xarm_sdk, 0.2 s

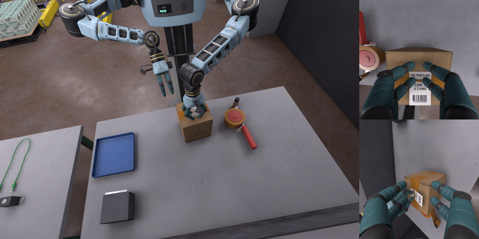R 483 -47 262, 62 18 -77, -73 -22 -64, 47, tips 19 -31 131, 19 32 131, -19 32 131, -19 -32 131. L 574 71 197, 10 2 -100, 26 -97 1, 15, tips 19 15 131, 19 -16 131, -19 -15 131, -19 15 131. Base. Camera 981 70 817, -52 -9 -85, 0 99 -11
right.set_servo_cartesian([482.8, -47.2, 262.5, -140.0, -0.2, -73.2])
right.set_gripper_position(356)
right.move_thumb(18.7, -31.4, 130.9)
right.move_index(18.6, 31.5, 131.3)
right.move_middle(-18.6, 31.6, 130.9)
right.move_ring(-18.6, -31.5, 131.0)
left.set_servo_cartesian([574.3, 71.5, 197.0, 179.7, -5.6, 15.1])
left.set_gripper_position(111)
left.move_thumb(18.6, 15.2, 131.1)
left.move_index(18.6, -15.5, 131.2)
left.move_middle(-18.6, -14.6, 131.0)
left.move_ring(-18.6, 14.8, 131.0)
base.move(0.0, 0.0, 0.0)

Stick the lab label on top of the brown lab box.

right.set_servo_cartesian([501.5, -99.2, 275.2, -140.2, -0.4, -73.4])
right.set_gripper_position(352)
right.move_thumb(18.7, -31.9, 131.2)
right.move_index(18.6, 31.1, 131.2)
right.move_middle(-18.6, 32.2, 131.0)
right.move_ring(-18.6, -31.4, 131.0)
left.set_servo_cartesian([574.5, 72.0, 192.5, 179.8, -5.9, 15.0])
left.set_gripper_position(114)
left.move_thumb(18.6, 15.7, 131.1)
left.move_index(18.6, -15.9, 131.3)
left.move_middle(-18.6, -20.9, 132.9)
left.move_ring(-18.6, 17.9, 132.1)
base.move(0.0, 0.1, 0.0)
